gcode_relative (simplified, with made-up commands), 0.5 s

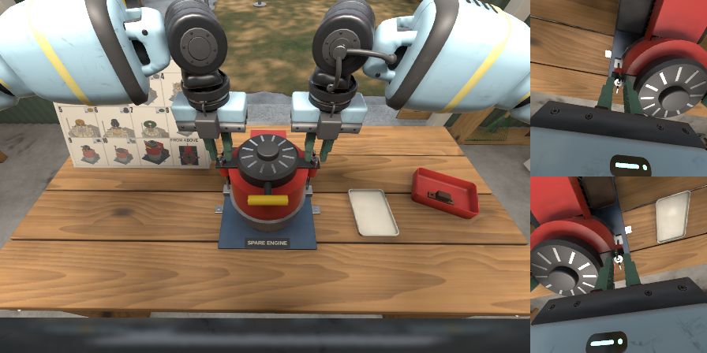R 490 -99 221, -1 -1 -100, -4 -100 1, 18. L 492 87 221, -1 0 -100, -4 -100 0, 18. Base. Head 0 52. Camera 180 0 546, 62 0 -79, 0 -100 0

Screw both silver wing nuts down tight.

T1 G91 G1 X-1.0 Y-2.0 Z19.5 A0.0 B0.0 C0.0 S18.3
T2 G91 G1 X-1.1 Y2.2 Z19.5
